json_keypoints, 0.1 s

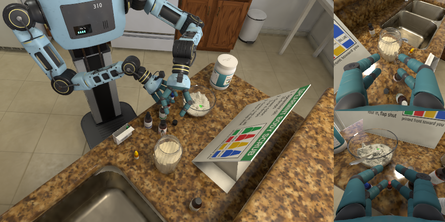R 478 189 983, 64 53 -56, 64 -77 0, 24, tips 19 -20 131, 19 20 131, -19 11 129, -19 -10 128. L 603 119 1084, 61 -47 -64, -61 -79 0, 37, tips 19 26 131, 19 -27 131, -19 -27 131, -19 27 131. Base. Camera 954 -166 1681, -49 35 -80, 50 86 7
{"right": {"points": [401.0, 125.8, 1050.0, 463.5, 206.1, 982.6, 491.6, 172.2, 982.8], "thumb": [18.6, -20.3, 131.1], "index": [18.6, 20.0, 130.9], "middle": [-18.6, 10.8, 128.6], "ring": [-18.6, -9.9, 128.5]}, "left": {"points": [529.6, 175.0, 1161.0, 585.3, 96.1, 1084.1, 620.2, 141.5, 1084.1], "thumb": [18.6, 26.3, 131.2], "index": [18.6, -27.1, 130.9], "middle": [-18.6, -26.6, 131.0], "ring": [-18.6, 26.6, 131.0]}, "base": [0.0, 0.0, 0.000]}

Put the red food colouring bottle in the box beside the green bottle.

{"right": {"points": [399.9, 123.9, 1065.7, 462.2, 204.4, 998.4, 490.7, 170.2, 998.5], "thumb": [18.6, -20.8, 131.0], "index": [18.6, 20.8, 131.0], "middle": [-18.6, 4.0, 125.7], "ring": [-18.6, -3.6, 125.8]}, "left": {"thumb": [18.6, 26.2, 131.2], "index": [18.6, -27.2, 130.9], "middle": [-18.6, -25.9, 130.3], "ring": [-18.6, 26.7, 131.4]}, "base": [0.1, 0.0, 0.000]}
